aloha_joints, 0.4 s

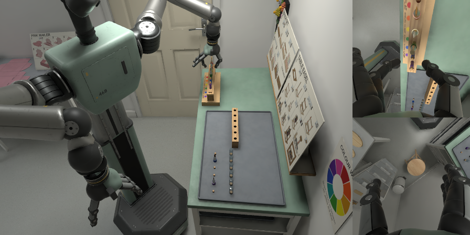R joints 138 44 -131 112 -73 29 61, 488 -273 424, 0 0 -100, 0 100 0, 126, tips 0 -75 145, 23 74 147, 0 74 147, -23 74 147. L joints 70 131 -101 108 -67 5 -76, 56 648 220, -8 -4 -100, 78 61 -9, 44, tips 0 32 145, 23 -98 133, 0 -30 147, -23 -99 133. Torso joints 930. Base. Camera 932 -333 1114, -57 43 -70, 69 71 -12
[1.227, 2.292, -1.756, 1.884, -1.172, 0.086, -1.325, 0.35, 0.000, 0.032, 0.145, 0.023, -0.098, 0.133, 0.000, -0.030, 0.147, -0.023, -0.099, 0.133, 2.409, 0.760, -2.285, 1.959, -1.281, 0.501, 1.058, 1.00, 0.000, -0.075, 0.145, 0.023, 0.074, 0.147, 0.000, 0.074, 0.147, -0.023, 0.074, 0.147, 0.930, 0.000, 0.000, 0.000]

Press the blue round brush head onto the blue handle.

[1.231, 2.199, -1.743, 2.080, -1.171, -0.005, -1.053, 0.38, 0.000, 0.034, 0.145, 0.023, -0.102, 0.130, 0.000, -0.032, 0.147, -0.023, -0.103, 0.130, 2.410, 0.759, -2.284, 1.959, -1.281, 0.502, 1.058, 1.00, 0.000, -0.075, 0.145, 0.023, 0.074, 0.147, 0.000, 0.074, 0.147, -0.023, 0.074, 0.147, 0.930, 0.000, 0.000, 0.000]
